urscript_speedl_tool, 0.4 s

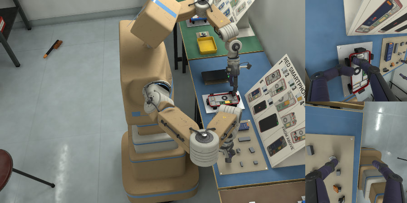R 179 1170 629, -13 99 -1, -99 -13 -9, 85, tips 0 -53 146, 0 48 147. L 317 1152 1001, 4 88 -47, 8 -47 -88, 0, tips 0 -1 147, 0 -11 109. Base. Camera 1201, -7 77 64, 100 9 0

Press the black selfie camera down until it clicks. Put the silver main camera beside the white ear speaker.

speedl(in_tool([0.000, 0.006, -0.017, 0.00, 0.00, 0.00]), a=5) # right
rq_move(101) # right
set_thumb([0.000, 0.009, 0.001]) # right
set_index([0.000, 0.000, 0.000]) # right
speedl(in_tool([-0.001, 0.000, -0.001, 0.00, 0.00, 0.00]), a=5) # left
rq_move(255) # left
set_thumb([0.000, 0.003, -0.003]) # left
set_index([0.000, 0.000, 0.000]) # left
set_base([0.000, 0.000, 0.000])
